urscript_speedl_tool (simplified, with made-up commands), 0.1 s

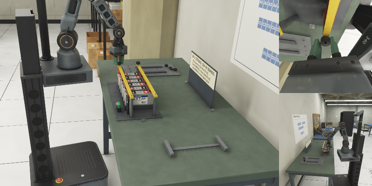R -108 597 1718, 0 100 0, -83 0 -55, 28. Base. Camera 739, 2 42 91, 100 -4 0

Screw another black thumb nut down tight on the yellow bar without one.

speedl(in_tool([0.004, 0.036, -0.001, 0.00, 0.00, 0.00]), a=5)
rq_move(180)
set_base([0.003, 0.000, 0.02])
